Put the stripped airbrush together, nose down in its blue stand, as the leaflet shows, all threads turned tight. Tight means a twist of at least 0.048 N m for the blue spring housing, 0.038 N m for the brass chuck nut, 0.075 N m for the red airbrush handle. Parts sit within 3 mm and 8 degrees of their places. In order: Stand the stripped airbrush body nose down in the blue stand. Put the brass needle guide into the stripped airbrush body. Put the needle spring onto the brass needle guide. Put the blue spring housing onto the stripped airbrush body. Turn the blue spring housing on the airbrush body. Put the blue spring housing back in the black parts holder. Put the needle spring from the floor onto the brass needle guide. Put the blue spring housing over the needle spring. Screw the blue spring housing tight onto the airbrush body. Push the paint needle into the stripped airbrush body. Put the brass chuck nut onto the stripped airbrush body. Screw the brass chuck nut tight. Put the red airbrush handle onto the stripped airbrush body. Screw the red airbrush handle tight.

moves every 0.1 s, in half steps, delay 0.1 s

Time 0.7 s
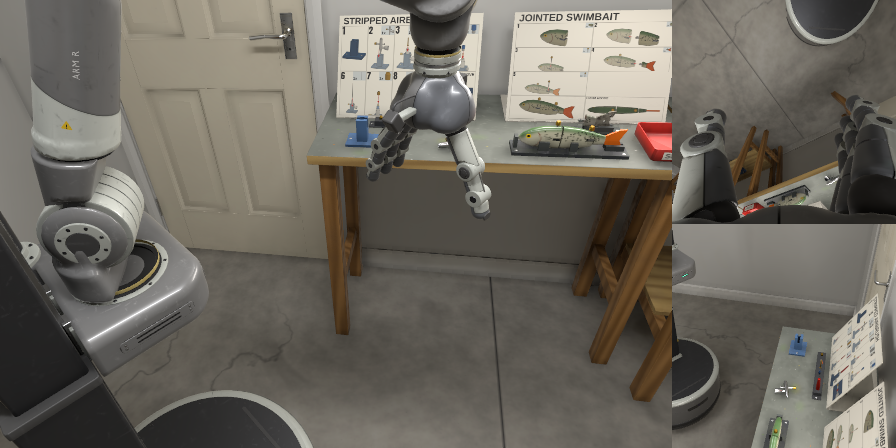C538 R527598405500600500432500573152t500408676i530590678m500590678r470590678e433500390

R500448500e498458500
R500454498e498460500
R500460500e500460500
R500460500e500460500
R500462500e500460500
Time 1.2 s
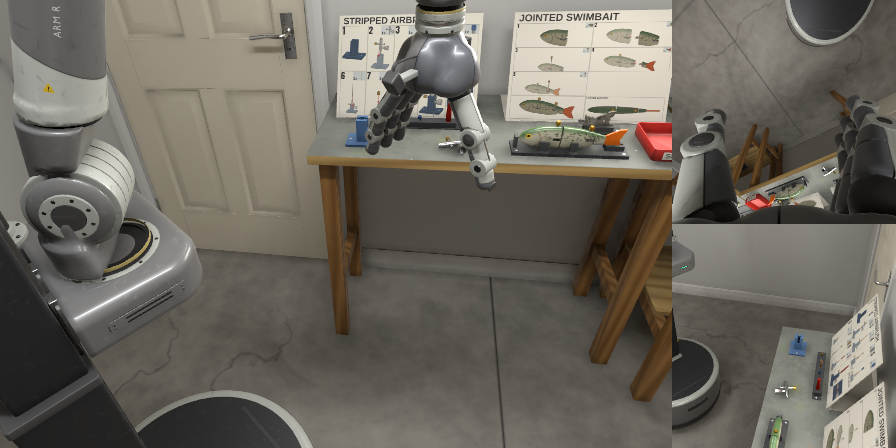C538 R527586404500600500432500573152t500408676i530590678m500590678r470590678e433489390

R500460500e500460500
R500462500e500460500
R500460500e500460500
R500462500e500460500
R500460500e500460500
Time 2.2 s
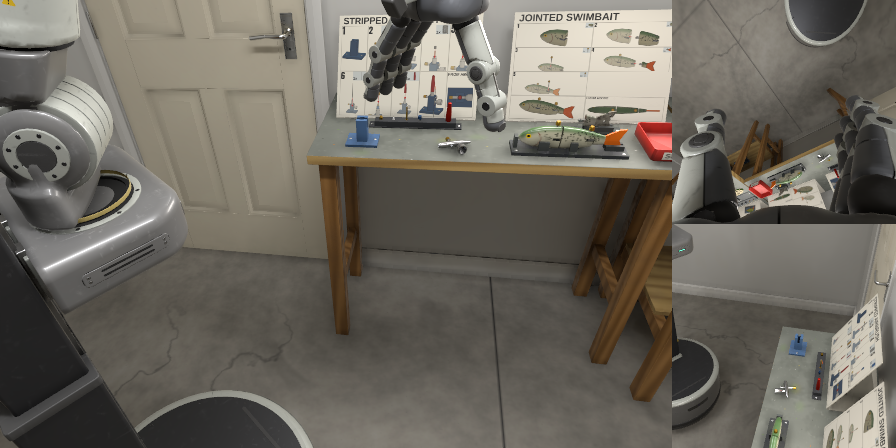C538 R527564404500600500432500573152t500408676i530590678m500590678r470590678e433467390

R500460500e500460500
R500460500e500460500
R500460500e500460500
R500464500e502460500
R500472500e504460501
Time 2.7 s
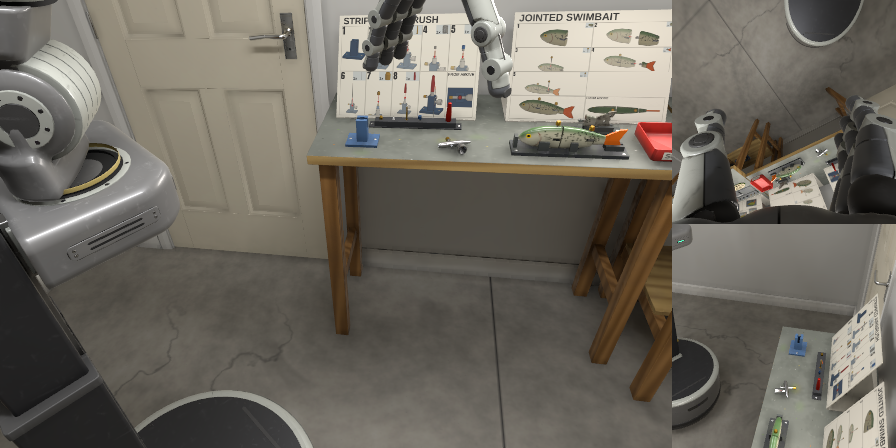C538 R527552404500600500432500573152t500408676i530590678m500590678r470590678e433456390

R500482500e502472500
R500492500e500488500
hold
hold
B502500500
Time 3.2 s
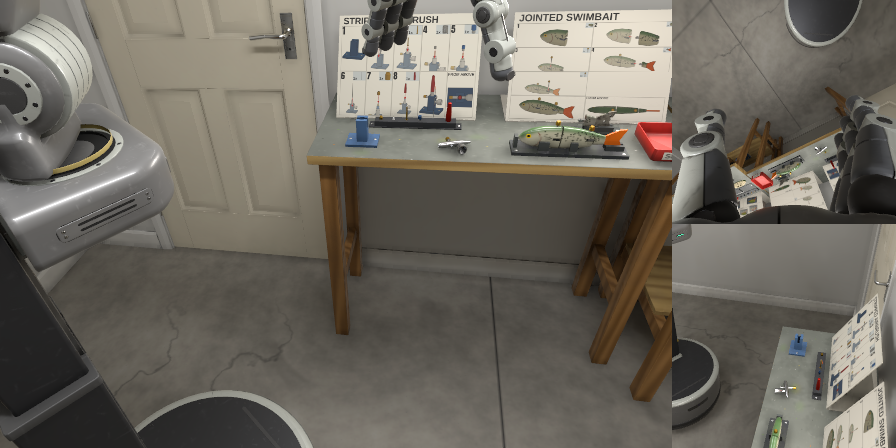C538 R527548404500600500432500573152t500408676i530590678m500590678r470590678e434450390

B509500500
B519500500
B531500501
B542500501
B550500501
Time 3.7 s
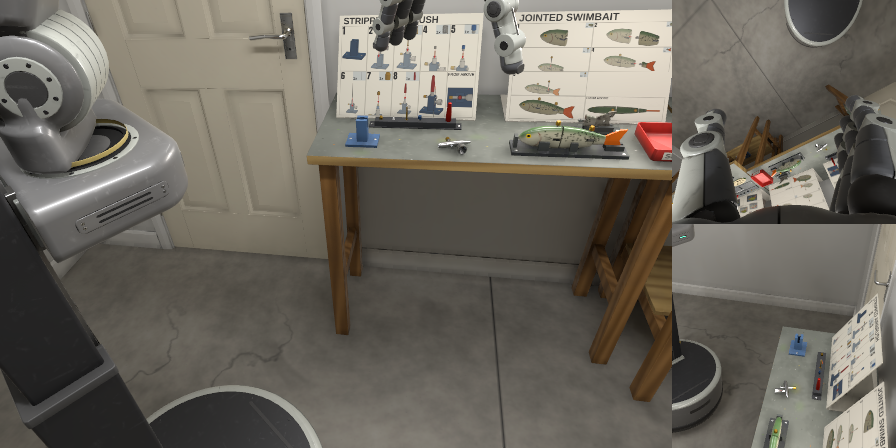C538 R532548410500600500432500573152t500408676i530590678m500590678r470590678e439450396

B556500501
B561500501
B564500501
B565500501
B562500501
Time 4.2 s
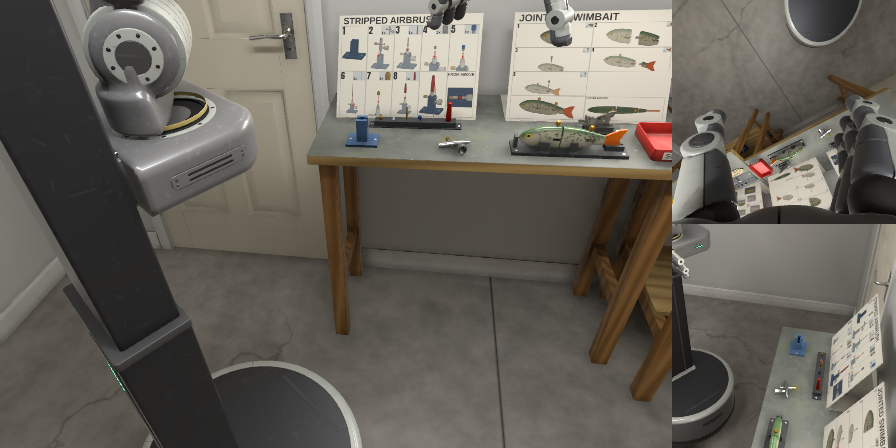C538 R556548432500600500431500573152t500408676i530590678m500590678r470590678e462450417

B558500501
B552500501
B544500501
B534500500
B524500500
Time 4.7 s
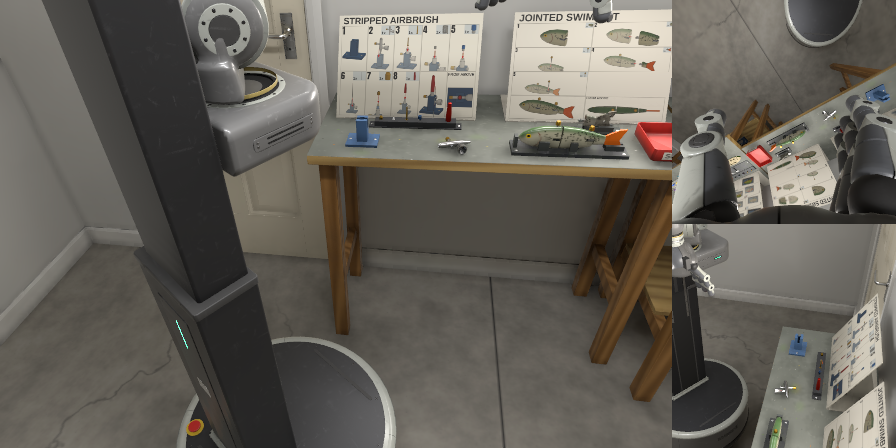C538 R578548454500600500431500573152t500408676i530590678m500590678r470590678e484450438

B512500500
hold
hold
hold
Ri500507497r500507497
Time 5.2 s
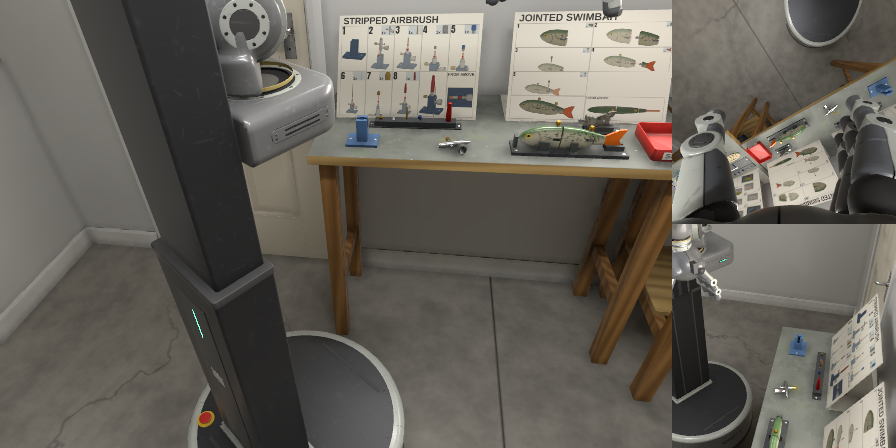C538 R582548458500600500431500573152t500408676i530590678m500590678r470590678e489450443

Ri500517491r500517491
Ri500523487r500523487
Ri500522486r500522486
Ri500516489r500516489
Ri500511492r500511492
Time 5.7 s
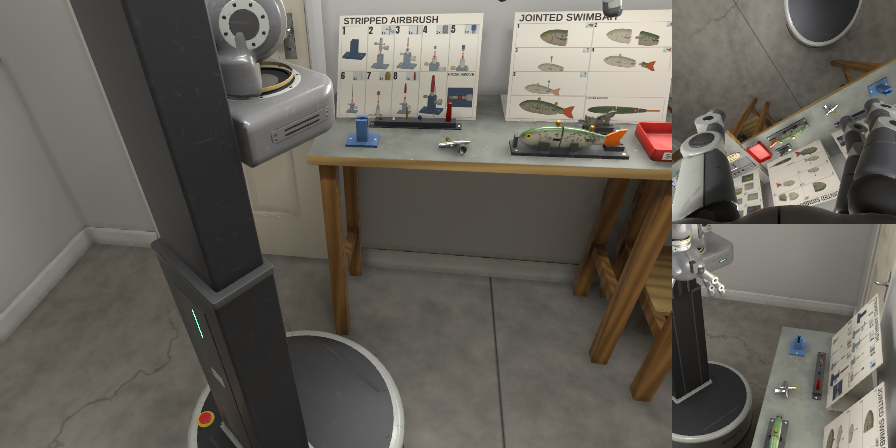C538 R582548458500600500431500573152t500407676i530612666m500590678r470612666e489450443

Ri500507494r500507494
hold
R500502502500502500500t500505500i500502498m500495500r500502498
R501506508500510500500t500512500m500488500
R500512516500524500500t500511500m500489500
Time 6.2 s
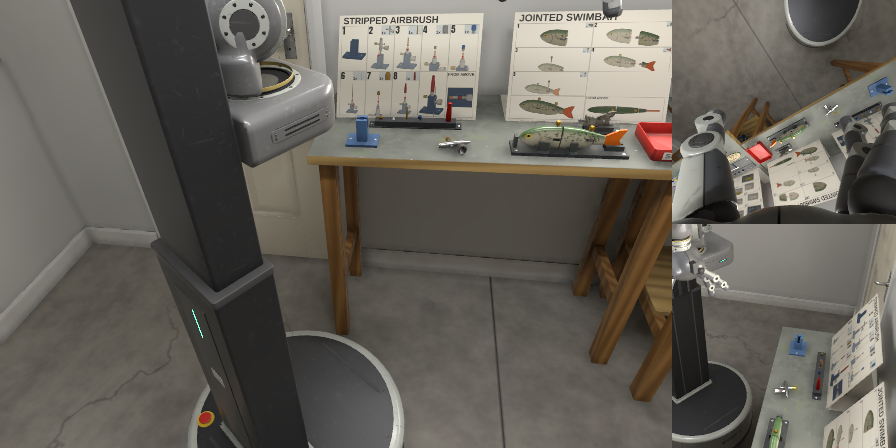C538 R582548458500600500432500573152t500409676i530624657m500589678r470624657e489450443

R499524532500548500500t500510499m500490499
R501534547500568500500t500508499m500490499
R502538553500576500500t500507500m500489500
R500538553500578500500t500507500m500488500
R500538553500580500500t500507500m500488500
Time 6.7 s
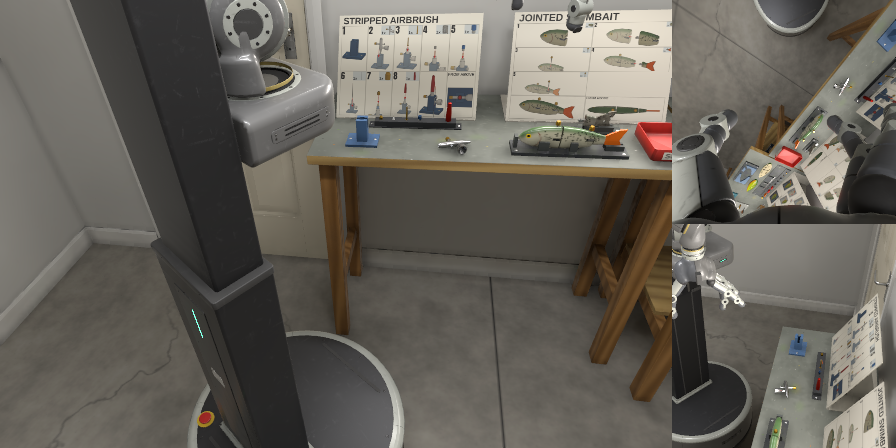C538 R582556468500600500475500597122t500424676i530625657m500570678r470625657e493451447

R500540553500580498500t500507500m500488500
R500540555500580498500t500508500m500488500
R500542555500580500500t500508499m500488500
R500542555500582498500t500509500m500488495
R499542557502584498500t500509500m500488490
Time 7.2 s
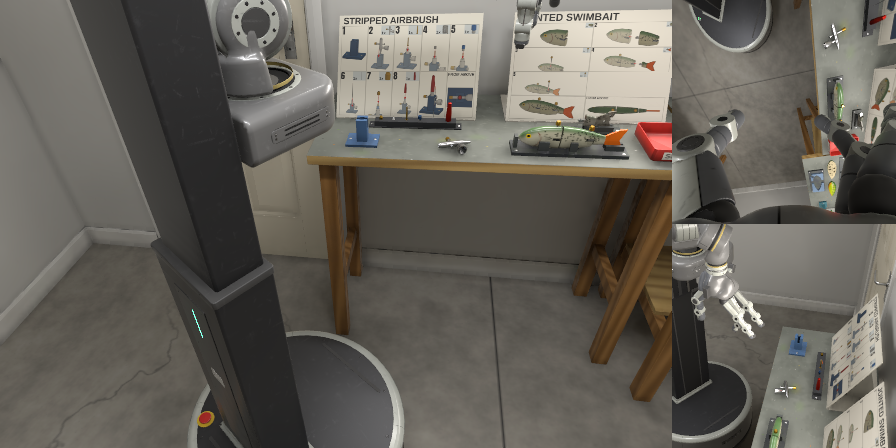C538 R582567482499600499550501586094t500434676i530625657m500551678r470625657e499455455

R499540557502584498500t500510500m500487483
R501542557500586498500t500510500m500489487
R499544559500588500500t500510499m500490492
R499546561502588500500t500511493m500492498
R501546561502590498500t500512488
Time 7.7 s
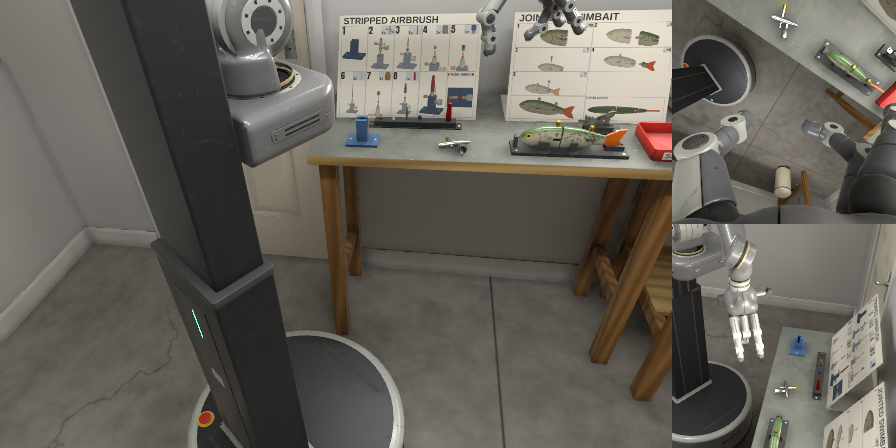C538 R583579498499600499598501521061t500448676i530625657m500532660r470625657e503460467

R501546559500590498500t500512484
R499544561500590498500t500512487
R498546562500592498500t500509493m500499500
R500546563500594498500t500507498
R501546561500590498500t500503501
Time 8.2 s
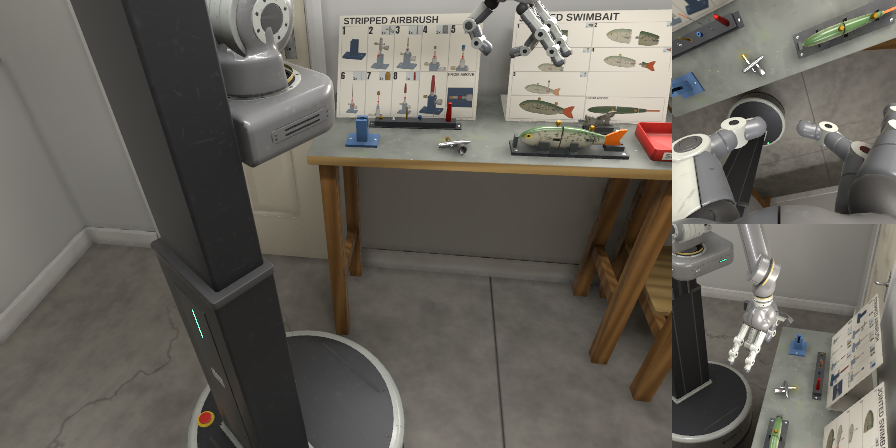C538 R583592515500600500578500438036t500467658i530625657m500526660r470625657e505470484

R499542557500584498500t500497503i500498502m500493498r500498502
R500536549500574498500t500503500i500500501m500500501r500500501
R500530538502560498500m500501500
R500520524502538498500t500504499
R500508510500516500500
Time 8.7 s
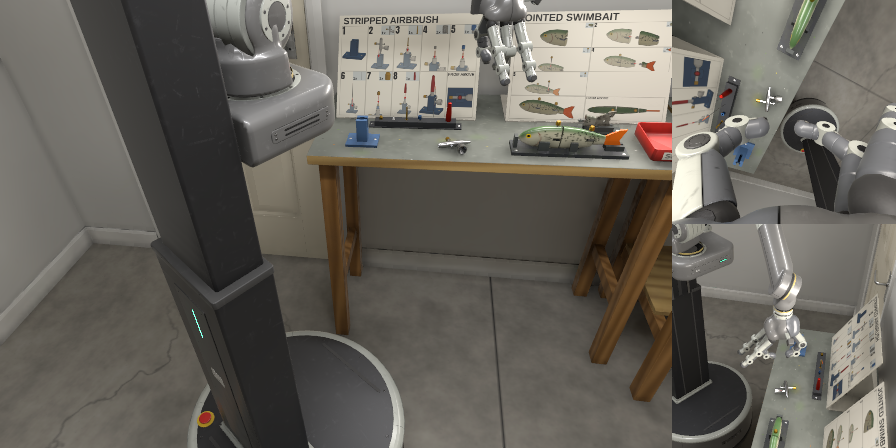C538 R583603530500600500514500401030t500470658i530625657m500524660r470625657e504482500

R499502504500506500500i500502498m500501500r500502498
hold
hold
hold
hold
hold
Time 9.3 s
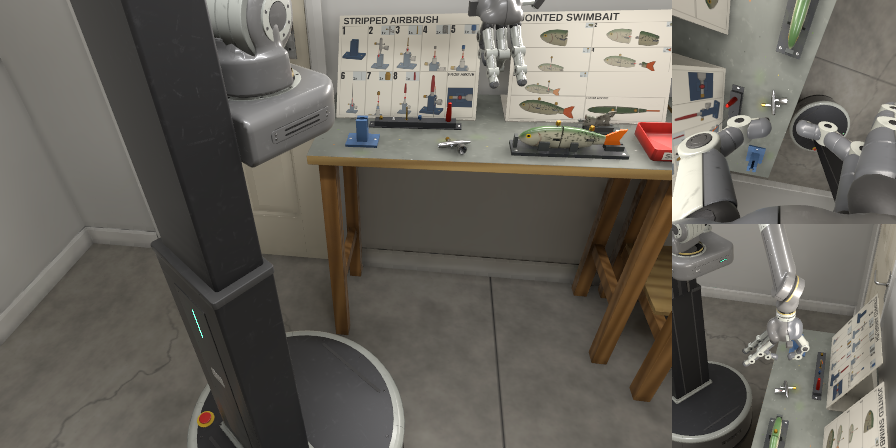C538 R583604531500600500506500400030t500472658i530623659m500526660r470623659e504483502

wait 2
R494512501
R485526504
R474546508
R466560509
R462572510
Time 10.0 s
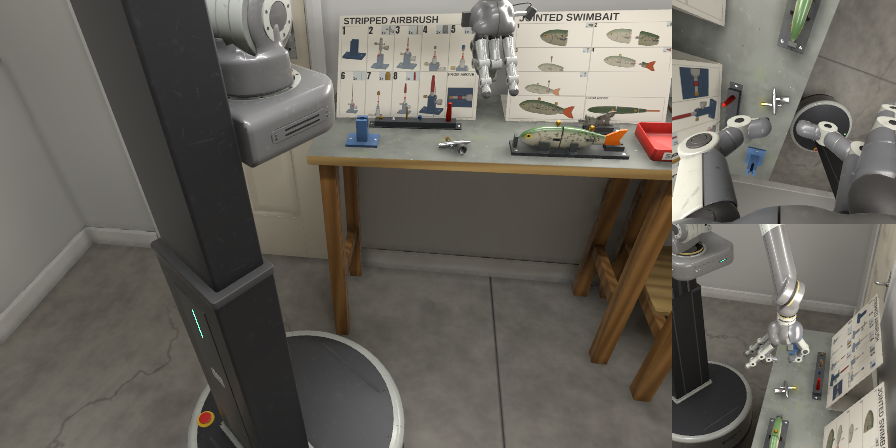C538 R579612533500600500506500400030t500472658i530623659m500526660r470623659e503485503

R456582509
R451588513
R449590512
R454584511
R460578510
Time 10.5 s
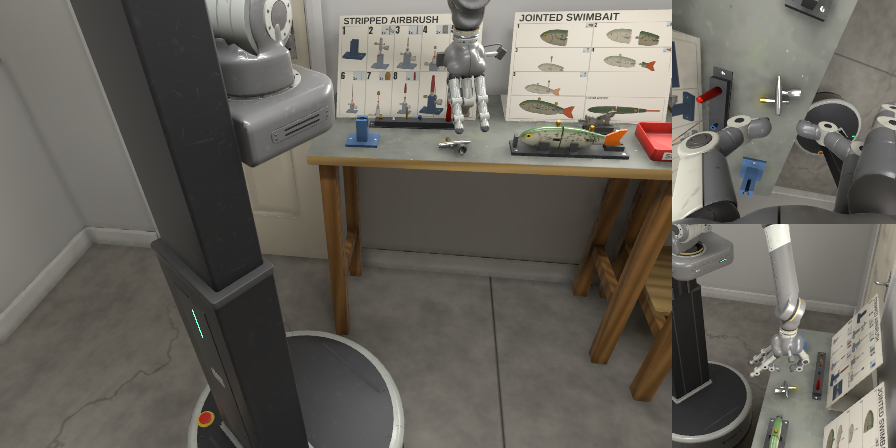C538 R566635536500600499506499400030t500472658i530623659m500526660r470623659e503493510

R470560508
R481542503
R492526501
R498516500
R500506502
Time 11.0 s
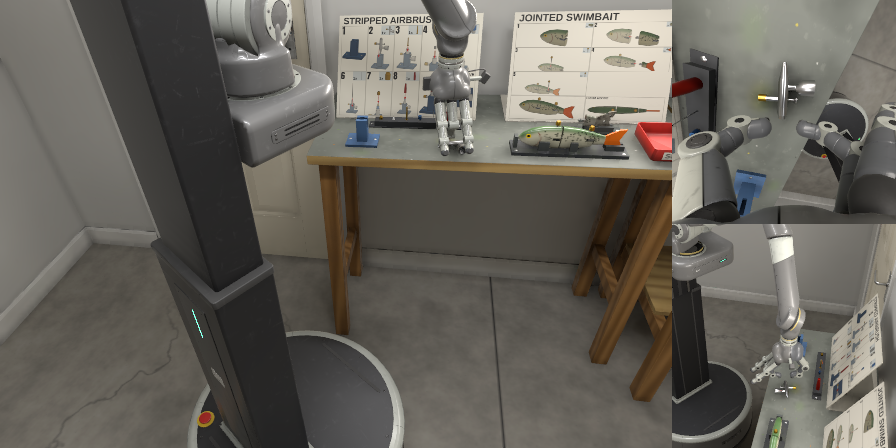C538 R560648537500600499506499400030t500472658i530623659m500526660r470623659e503501515

R500502500
hold
hold
R500500500
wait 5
R500504500
R500510500
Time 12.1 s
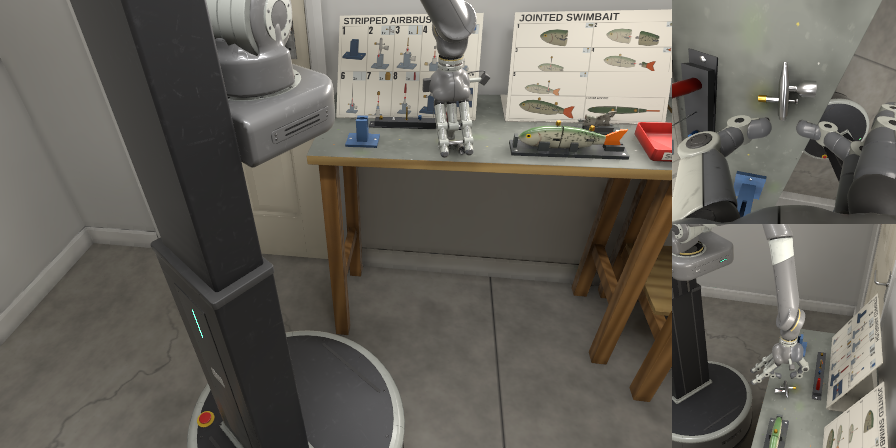C538 R560649537500600500506500400030t500472658i530623659m500526660r470623659e504502515

R498518500
R498522500
R500526500
R500528500
R500528500
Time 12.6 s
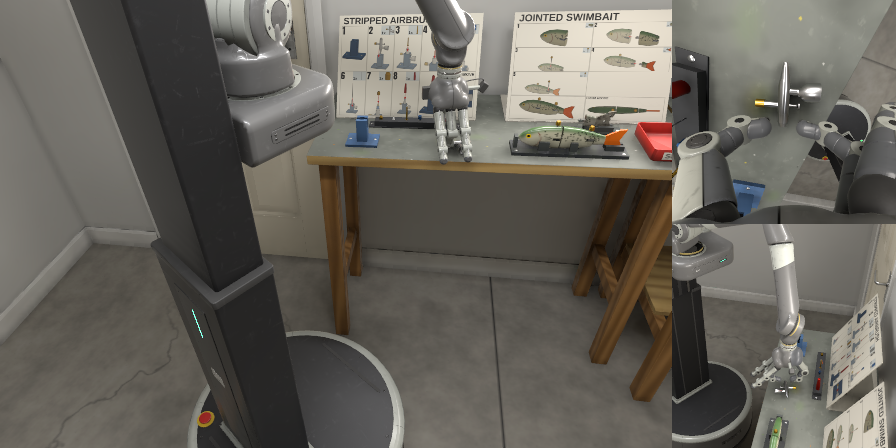C538 R560655537500600500506500400030t500472658i530623659m500526660r470623659e505506516

R500522500
R500516500
R500510500
R500506500
R500504498
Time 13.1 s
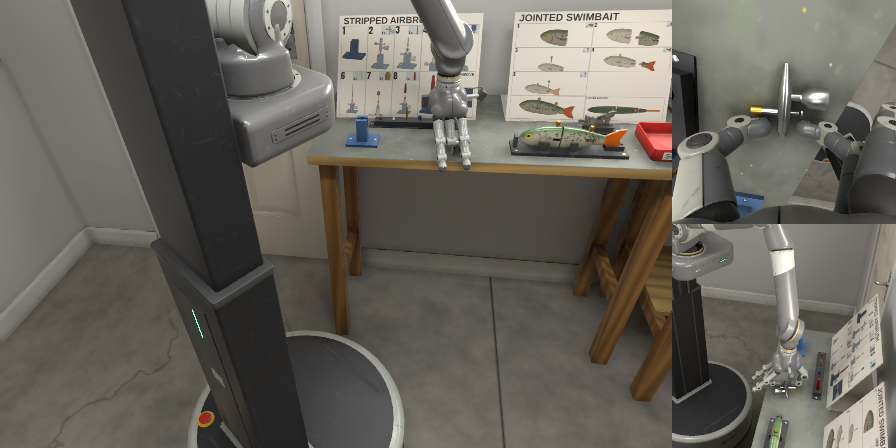C538 R560660538500600500506500400030t500472658i530623659m500526660r470623659e507510517

R500504498
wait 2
R500498498
R500494498t500504500i500502498m500496500r500502498
R500494500t500505500
Rm500495500
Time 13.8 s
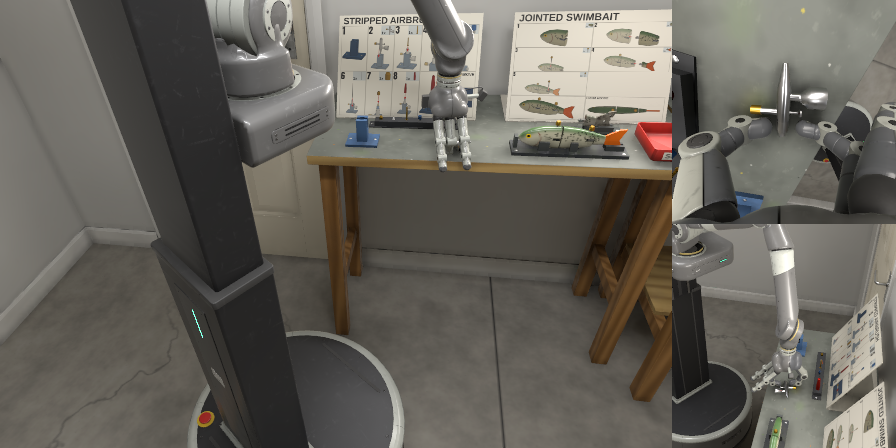C538 R560659537500600500506500400026t500474658i530622659m500524660r470622659e507510517

R500498500t500503500m500496500
Rt500503500m500496500
Rt500503500m500495500
Rt500504500
Rt500504500m500495501
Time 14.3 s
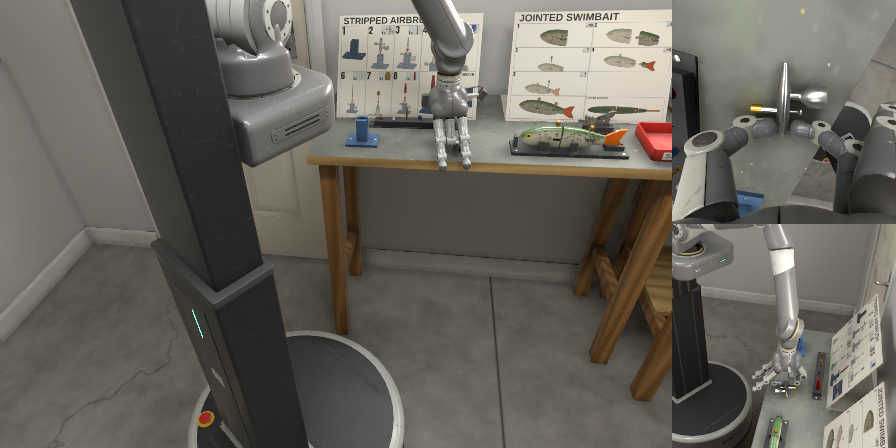C538 R560659537500600500506500400015t500479658i530622660m500517660r470622660e506509517

Rt500504499m500495500
Rt500499499m500495500
Rt500503497i500501499m500494496r500501499
Rt500508495i500498502m500487491r500498502
Rt500513493i500494505m500482488r500494505
Ri500492506r500492506
Rt500513494i500491506m500481489r500491506
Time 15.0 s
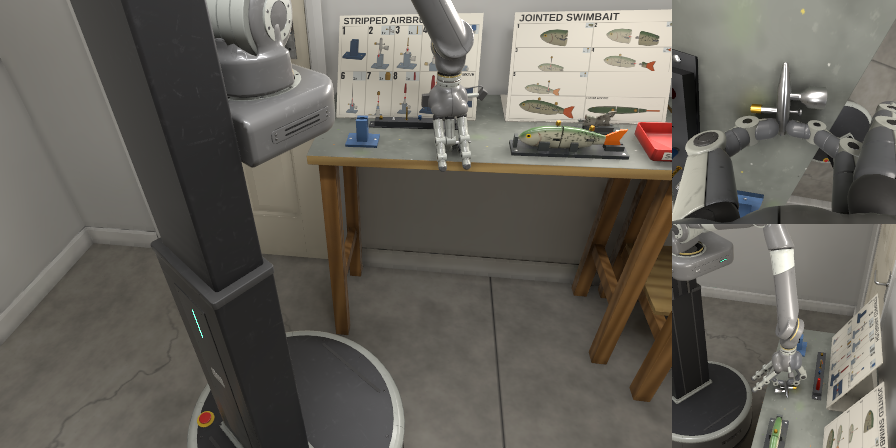C538 R560659537500600500506500400008t500482657i530619662m500513659r470619662e506509517

Ri500493505r500493505
Ri500492505r500492505
Ri500492505m500480488r500492505
R500498500
R500496500i500494503r500495503
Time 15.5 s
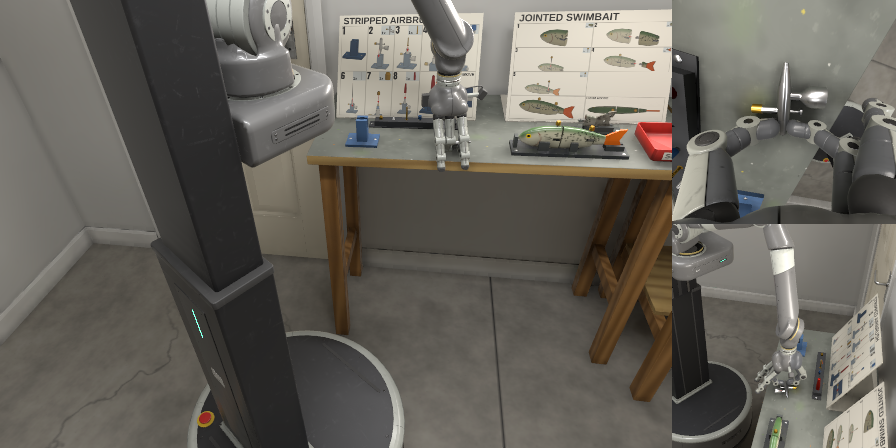C538 R560659537500600500506500400007t500482657i530606671m500513660r470606671e506509517

R500490500r500496502
R500484500i500496502m500480487
R500476500i500496502r500497501
R496470499499502504500i500496502r500497501
R489464504500508510500
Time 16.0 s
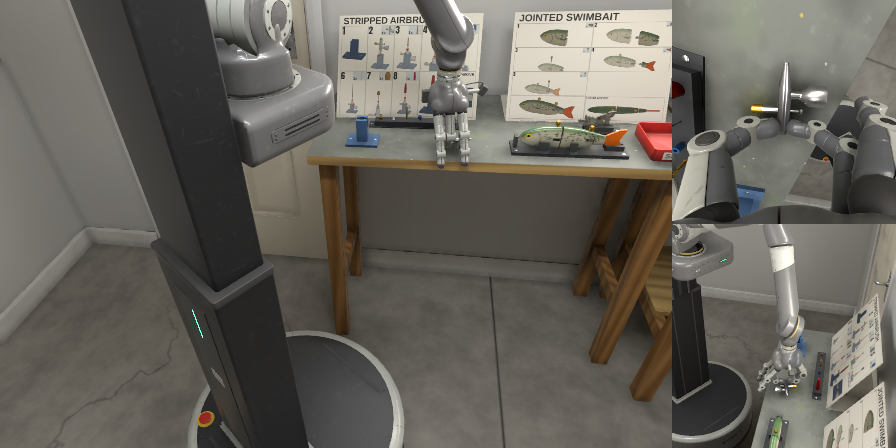C538 R560655537500600500506500400007t500483658i530599675m500513660r470600674e505507516

R481462507501516518500i500498501r500496501
R472464510501526531500
R464466513504534539500
R457466514507538544500
R453466513511540546500
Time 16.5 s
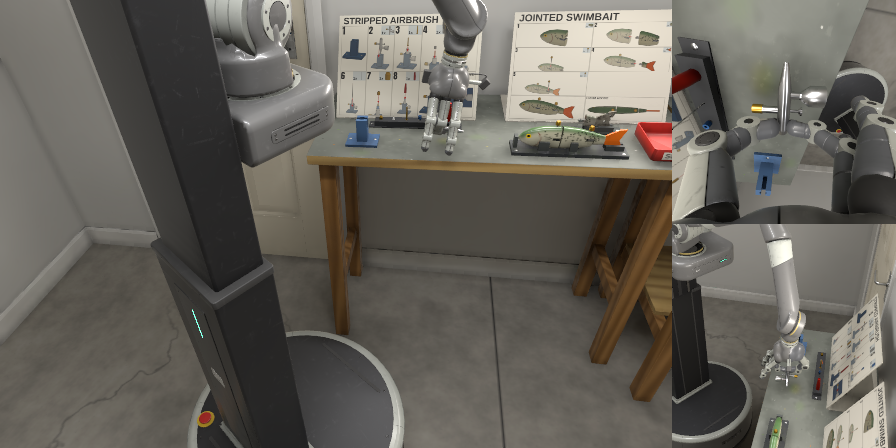C538 R553645540479598504486501401007t500483658i530596676m500513660r470594676e508503512

R451468513515542547500
R451470513519542546500
R454470511522540542500
R454470511522542538500
R450472510527548535500
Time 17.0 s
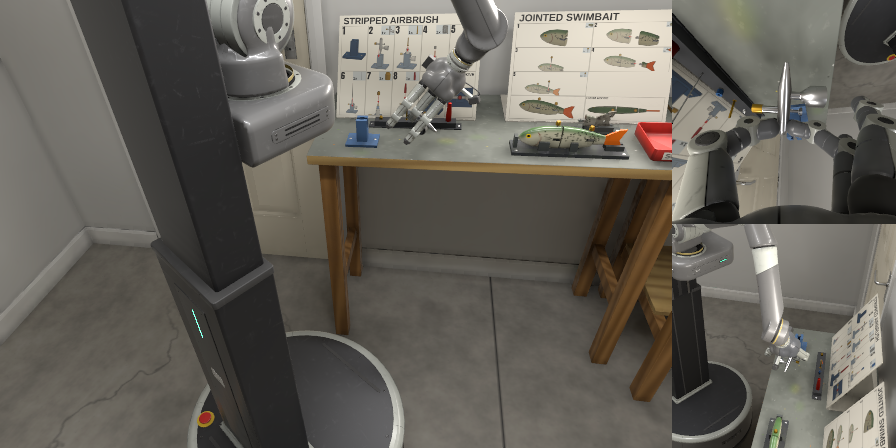C538 R539636544449580531449501414007t500483658i530596676m500513660r470594676e521501501

R446472510531552533500
R446472510534556530500
R446472510534560526500
R444474509537560522500
R442476511538560516500e549540457
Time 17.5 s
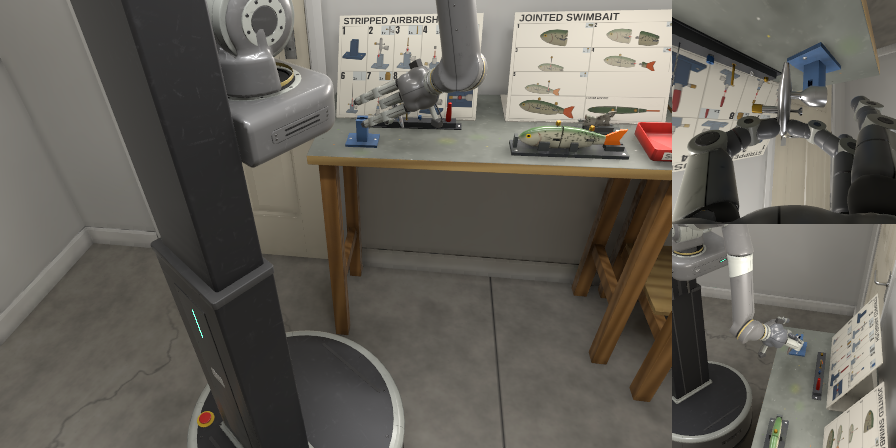C538 R525628548457550575413501450007t500483658i530596676m500513660r470594676e532498487

R446476512539560512500e551564470
R446478512537558508500
R452482509534552503500t500511494i500499500m500479486
R458484508531544499500
R464488509527538498500e530632489
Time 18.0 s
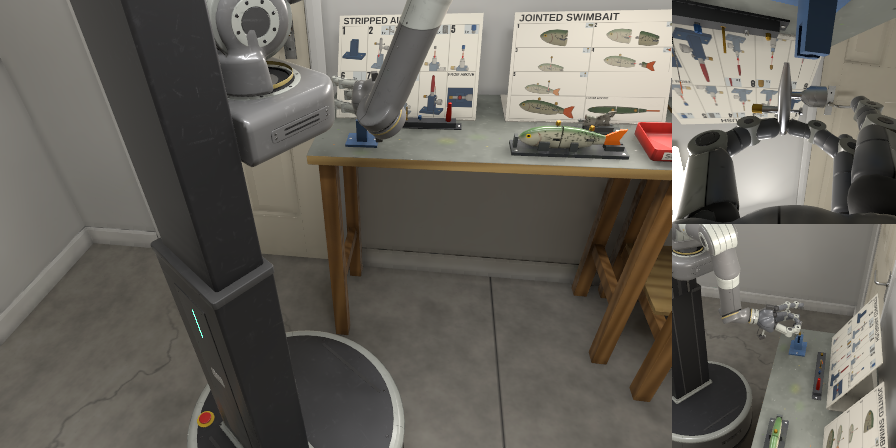C538 R512621552502517599400501502007t500483658i530595676m500513660r470594676e545517478

R470494508520530499500e517614495
R479502505514522498500e511596492
R490506502508512499500
R496506499504504499500
R498504500
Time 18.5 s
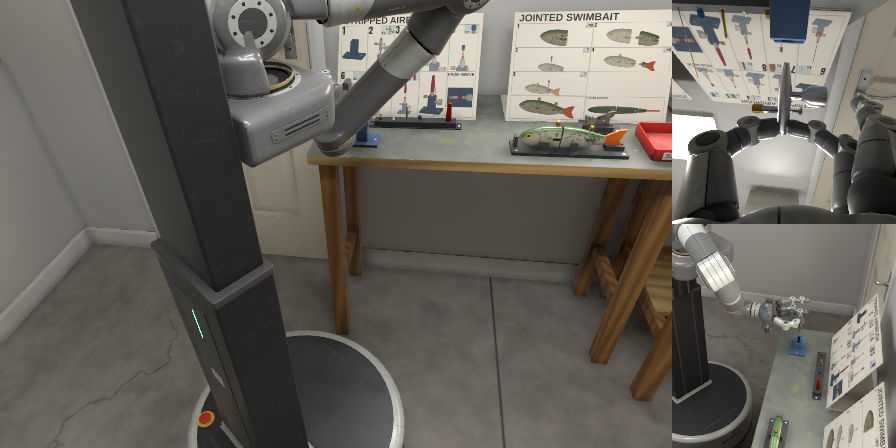C538 R506620554527501596404500527007t500483658i530595676m500513660r470594676e550543476

R500502500502500500500
R500500500
hold
hold
R500500500
hold
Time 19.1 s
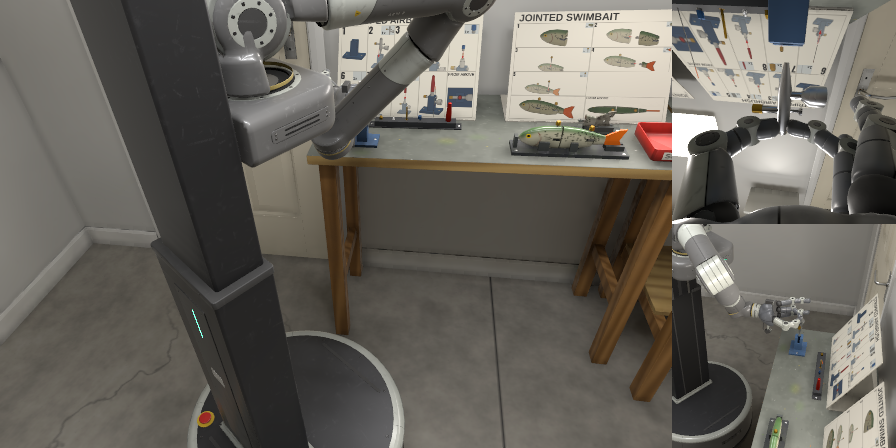C538 R506620554527500596404500527007t500483658i530595676m500513660r470594676e550545476

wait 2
R500502500
R500506500500498500500
R500512500
R502518498500498502500
R500522498500496502500t500511495m500479485
R500522500
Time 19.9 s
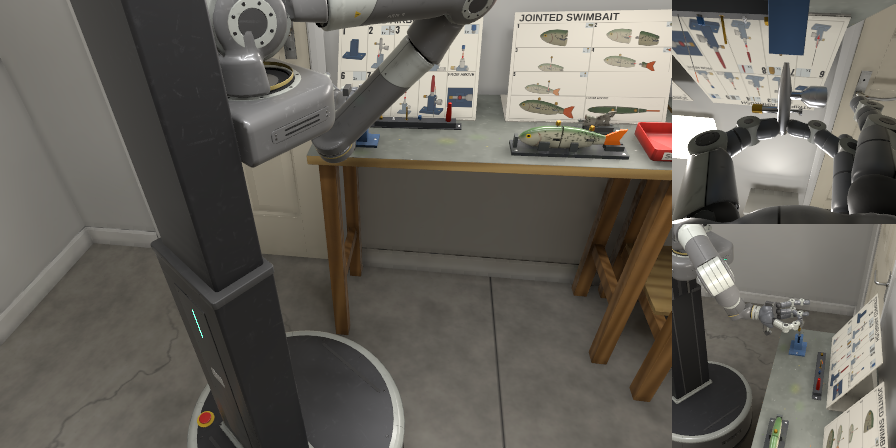C538 R506623554526500597403500526007t500483658i530595676m500513660r470594676e550547476

R500522500
R500522500
R500520500
R500518500
R500514500
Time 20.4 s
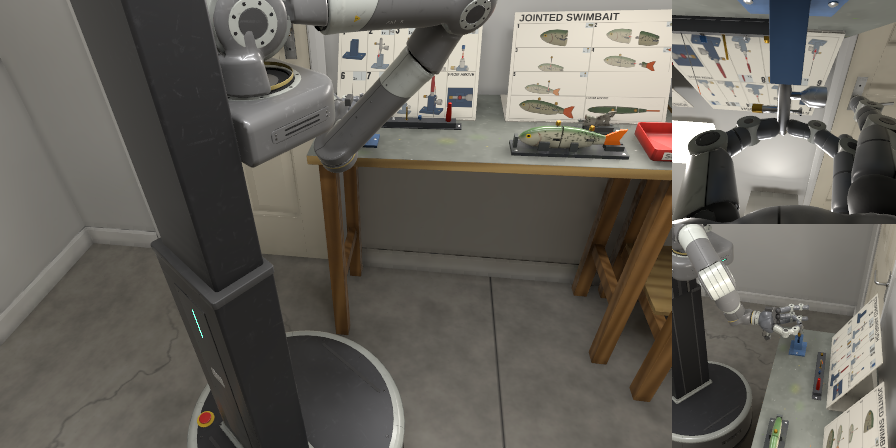C538 R506629554524500597403499524007t500483658i530595676m500513660r470594676e549551477

R500510500
R498510498
R498510498
R500508500
R500506500
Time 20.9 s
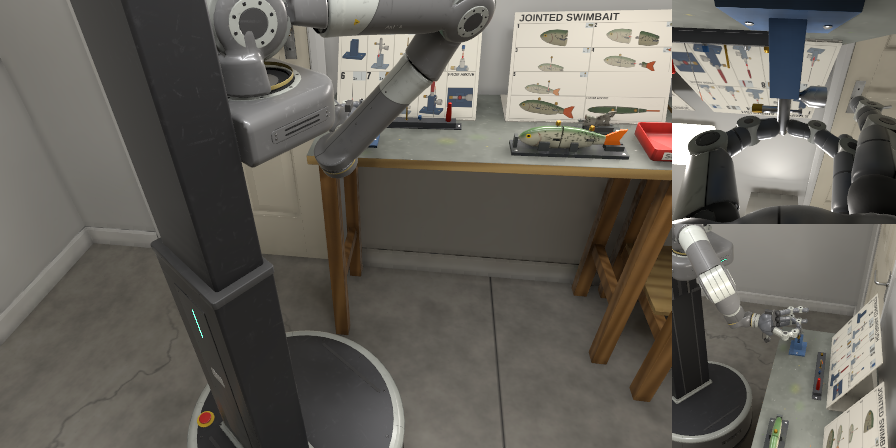C538 R506632553524500597403499524007t500483658i530595676m500513660r470594676e549555477

R500506500
R500506500
hold
hold
R500500500
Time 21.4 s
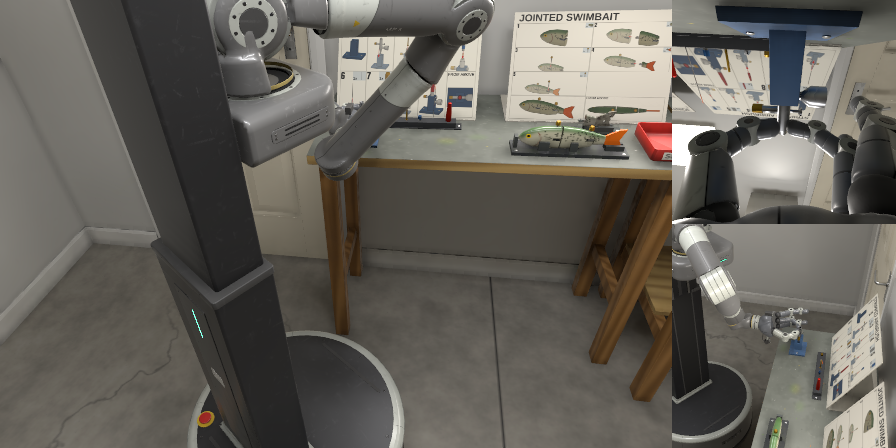C538 R506634554524500597403499524007t500483658i530595676m500513660r470594676e548556477

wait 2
Rt500505498m500488493
Rt500500501m500499500
Rt500498500m500501500
Rt500497500m500503500
Rt500496499m500505499
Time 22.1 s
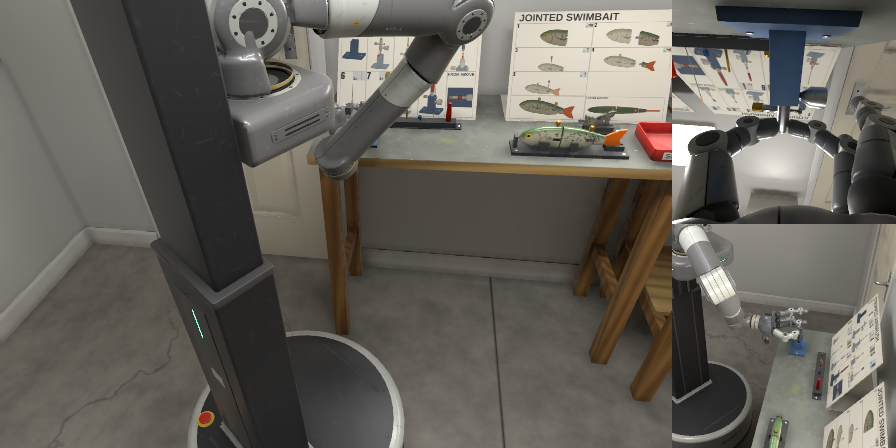C538 R506634554524500597403499524009t500481658i530595676m500514661r470594676e548556477

Rt500492500i500509496m500509500r500509496
Rt500492500i500517491m500510500r500519490
Ri500517490
Rt500497500i500515490r500516489
Ri500514490r500513490
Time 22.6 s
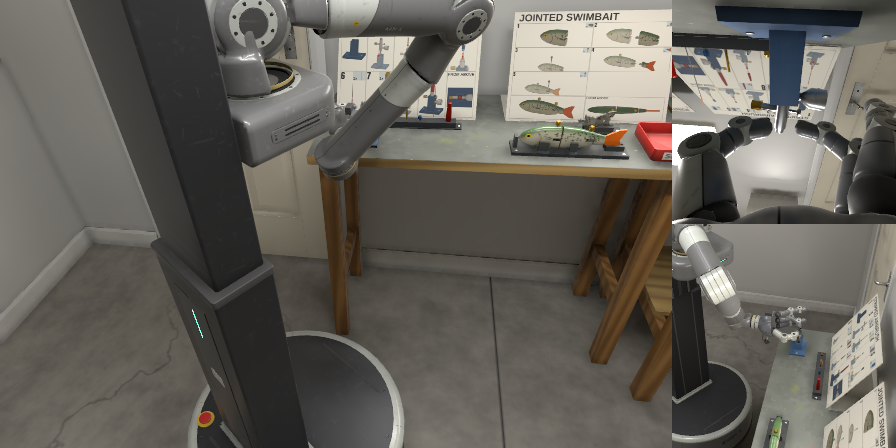C538 R506634554524500597403499524028t500473658i530611668m500525660r470612667e548556477

Ri500511491r500510492
Rr500507495
hold
hold
R500494500i500501499
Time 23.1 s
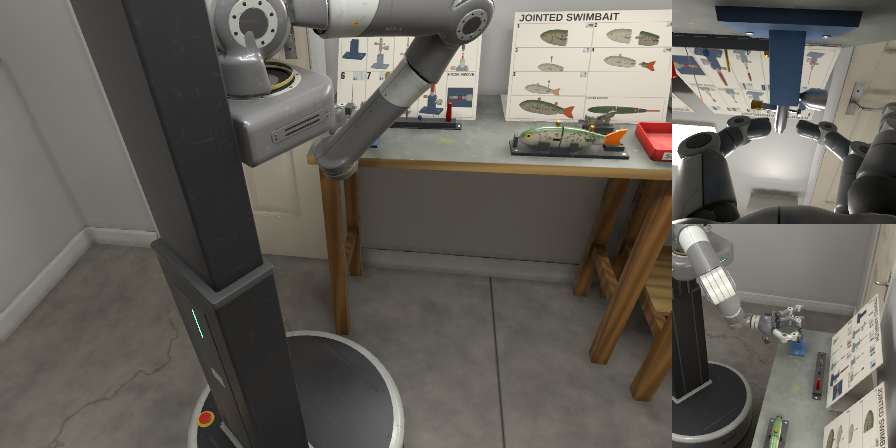C538 R506634554524500597403499524030t500472658i530624658m500526660r470625657e548556477

R500488500500498500500
R500480500496494499500
R502474500492488501500
R502478498484478501500
R504484499475470502500e482372525
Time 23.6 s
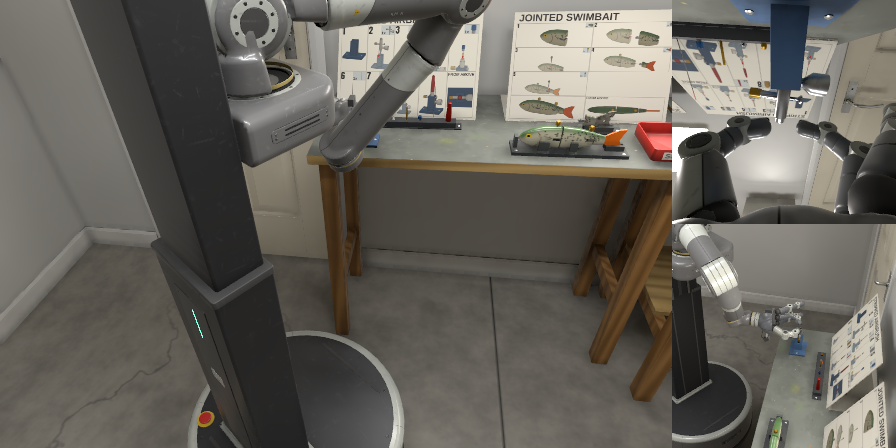C538 R506630554517504598402500517030t500472658i530624657m500526660r470625657e548547479

R504490501471464502500
R504494499468460499500
R506498501464456496500
R506498503460452494500
R506496503457448489500
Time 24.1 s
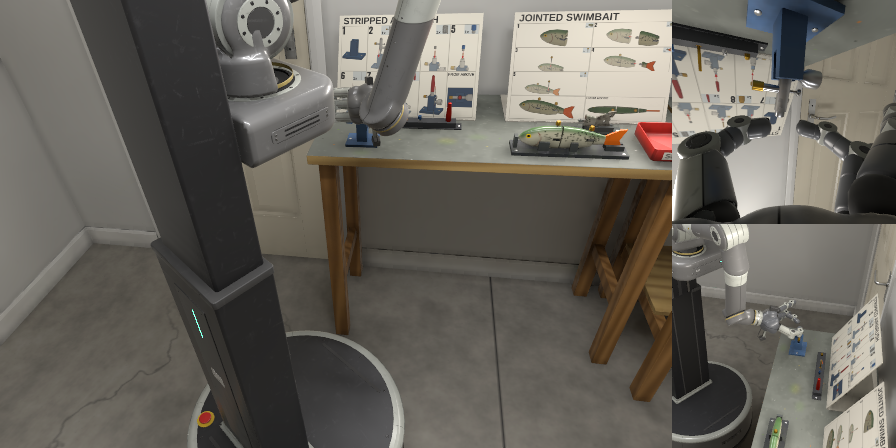C538 R506628553481533593402501480030t500472658i530624657m500526660r470625657e538512487

R506498503456446483500
R503500505459448479500
R503500505459454475500
R501498504460462471500
R497498504460476469500
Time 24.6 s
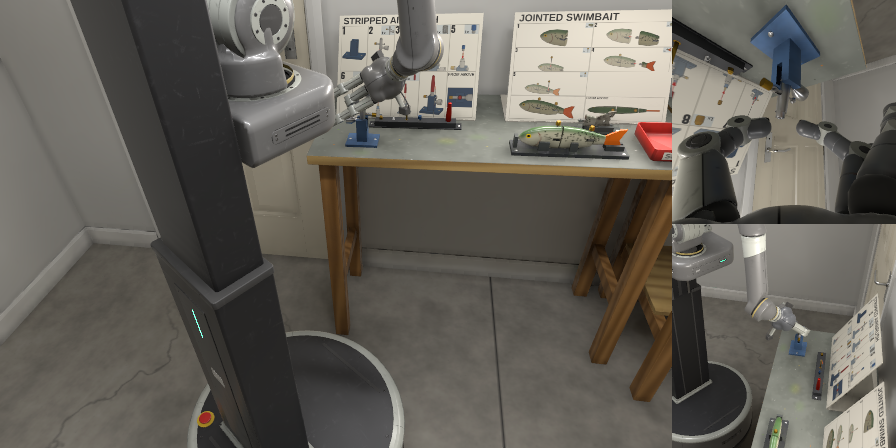C538 R506629553455568557422500438030t500472658i530624657m500526660r470625657e517488496

R495500503461488468500
R495500503463494466500
R495502503465498466500
R493502503466500468500
R493502503466500468500e393500534
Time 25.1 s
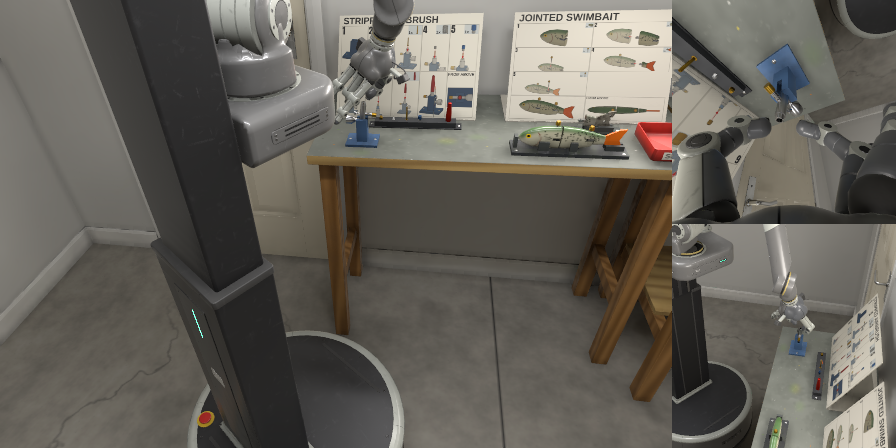C538 R506629553475593526427500432030t500472658i530624657m500526660r470625657e489478505

R495502503468500471500
R495504503472498473500
R496504501477498476500
R496504501484500485500
R498502498491500493500
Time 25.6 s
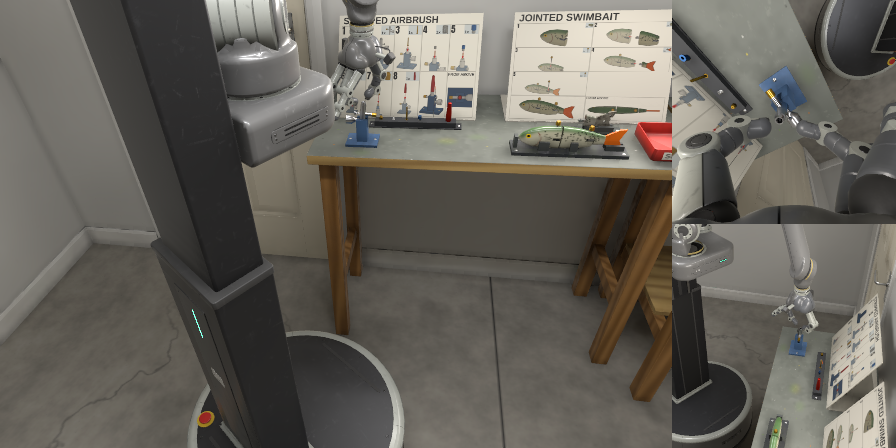C538 R506630553496600504427500432030t500472658i530624657m500526660r470625657e463481513

Re472512510
hold
hold
hold
R502500500
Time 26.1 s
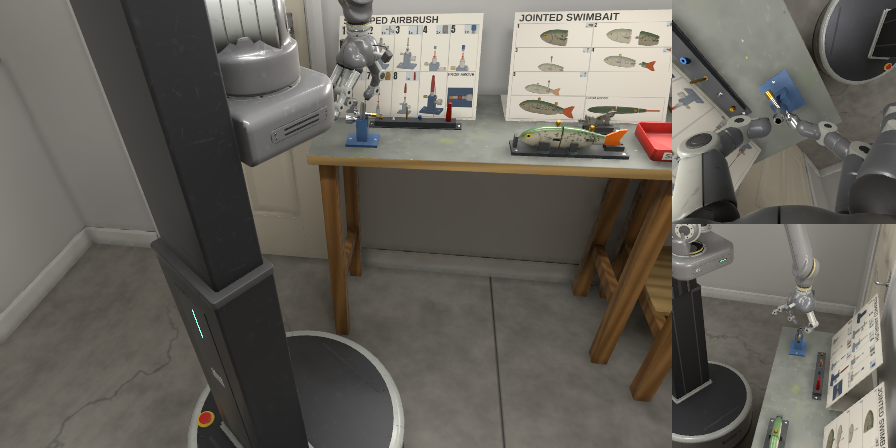C538 R505630553500600500427500432030t500472658i530624657m500526660r470625657e457484515

hold
hold
hold
R502504500498500502500
R504508501497500508500
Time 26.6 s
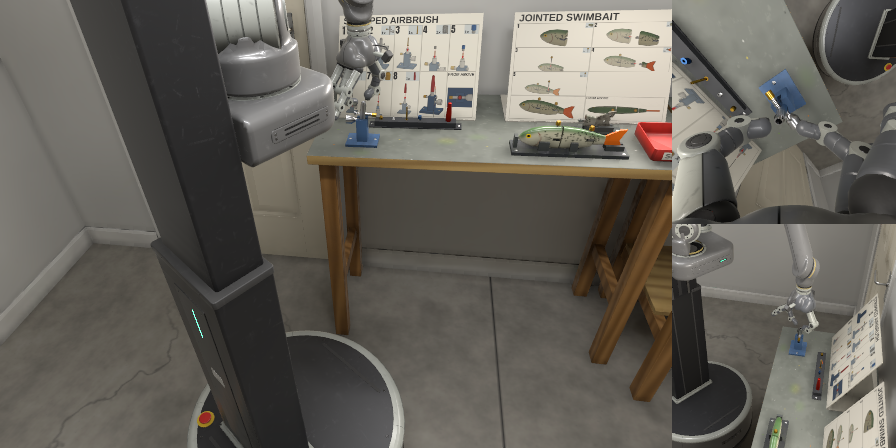C538 R506630553499600500427500432030t500472658i530624657m500526660r470625657e457484515

R506514503494500511500
R508520503494500513500
R502524502496500512500
R500520502
R500512500500500502500
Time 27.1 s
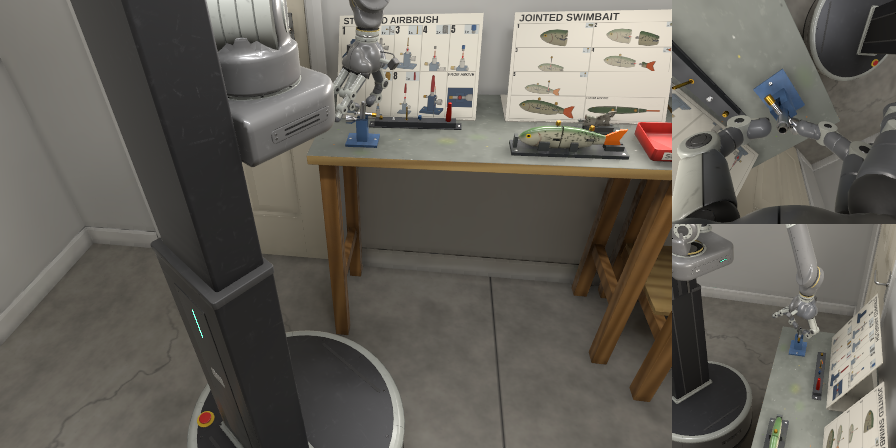C538 R507635554490599495428490432030t500472658i530624657m500526660r470625657e463489519

R498506500
hold
hold
Rt500504500m500495500
Rt500505500
Rm500495500
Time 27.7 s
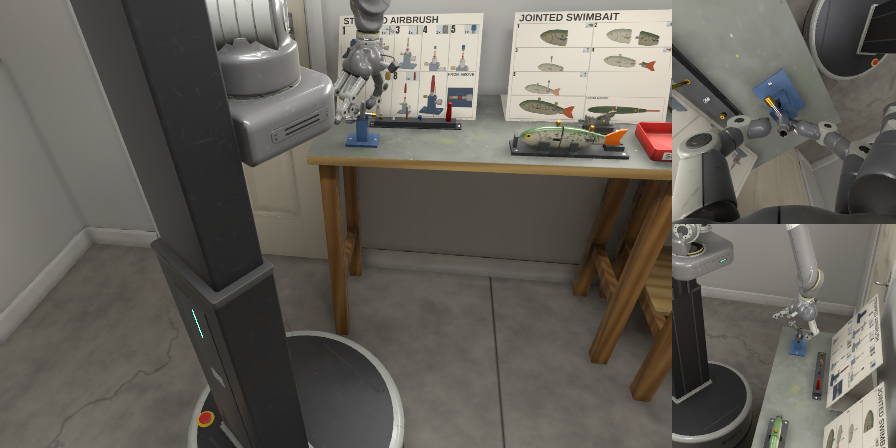C538 R506636554490599495428489432029t500473658i530624657m500525660r470625657e464491520

Rt500504500m500494500
Rt500503500m500495500
Rt500503500m500495500
Rt500504500m500494500
Rt500504500m500494500
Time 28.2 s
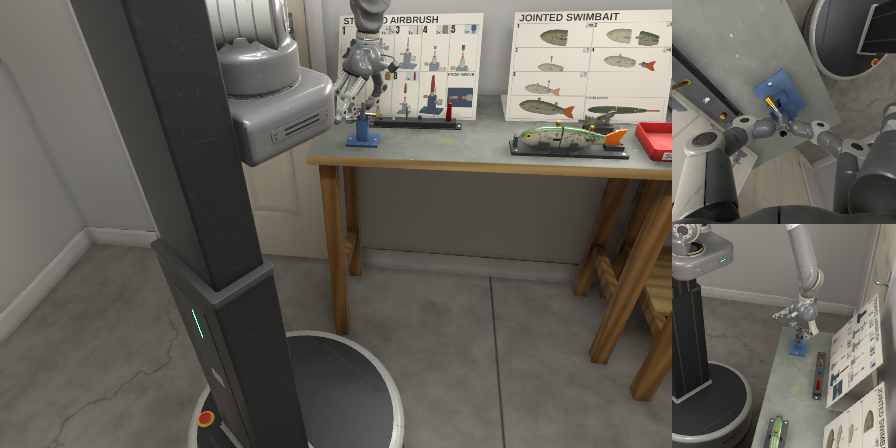C538 R506636554490599495428489432015t500478658i530624657m500517660r470625657e464491520

Rt500500499m500498499
Rt500502497i500497503m500495496r500498502
Rt500504496i500493506m500491494r500494505
Rt500505497i500493506r500492507
Rt500506497i500492506m500490495r500492506
Rt500506498i500492506r500492506
